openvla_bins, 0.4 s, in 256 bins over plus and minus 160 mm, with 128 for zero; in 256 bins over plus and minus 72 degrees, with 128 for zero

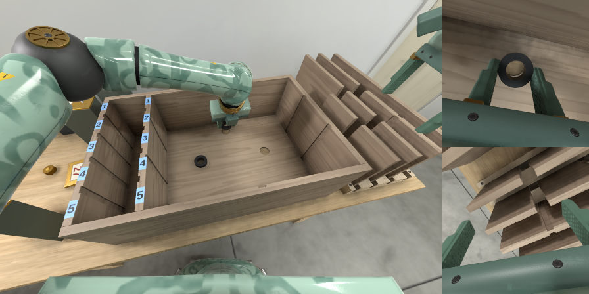R 381 -85 323, -1 58 81, 6 -81 58, 110. L 20 -82 556, -6 31 95, 98 -17 12, 40. Base. Head 0 54. Camera 451, 0 -58 -81

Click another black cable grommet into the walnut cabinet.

128 128 128 128 128 128 255 128 138 141 128 128 128 1 128 128 128 128 128
